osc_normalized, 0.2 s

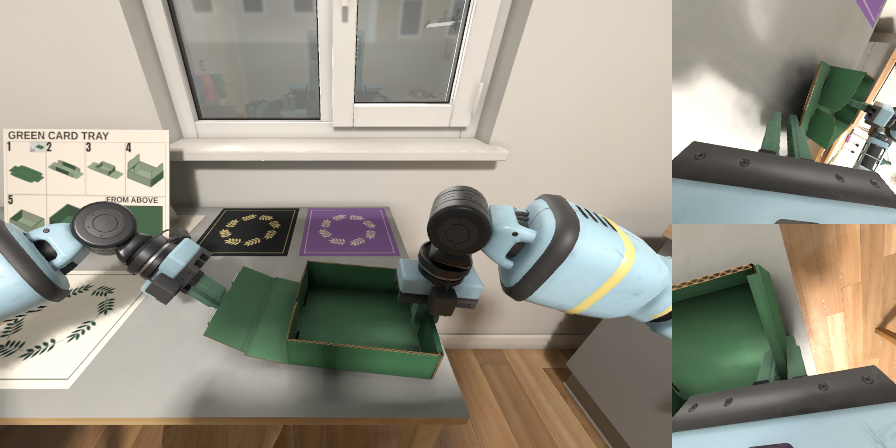R 531 -146 802, 1 5 -100, -8 -100 -5, 9. L 560 193 821, -4 -70 -71, -6 -71 70, 10. Base. Head 0 31. Camera 250 0 1173, 85 0 -52, 0 -100 0

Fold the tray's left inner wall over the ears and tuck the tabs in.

[0.000, 0.002, -0.003, -0.049, 0.015, 0.000, 0.88, -0.004, -0.033, 0.054, -0.003, 0.000, 0.001, 0.79, 0.000, 0.000, 0.000, 0.000, 0.000]
